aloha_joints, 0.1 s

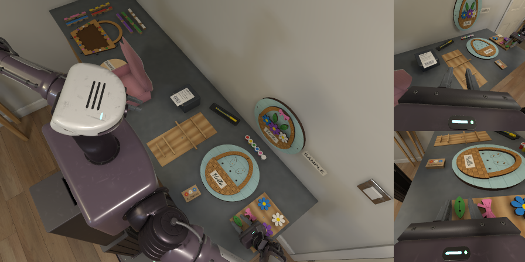R joints 60 59 -128 68 1 55 -148, 368 -303 890, 0 81 -59, 100 0 0, 40. L joints 61 129 -125 132 7 28 -136, 264 338 1108, 69 -51 -52, -59 -81 0, 30. Torso joints 932. Base. Camera 74 -308 2063, 30 36 -88, 81 -58 4
[1.068, 2.257, -2.182, 2.298, 0.114, 0.485, -2.381, 0.27, 1.040, 1.027, -2.235, 1.187, 0.025, 0.956, -2.574, 0.37, 0.932, 0.000, 0.000, 0.000]

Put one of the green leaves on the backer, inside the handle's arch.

[1.068, 2.256, -2.182, 2.298, 0.114, 0.485, -2.381, 0.27, 1.041, 1.028, -2.235, 1.187, 0.025, 0.955, -2.575, 0.12, 0.932, 0.000, 0.000, 0.000]
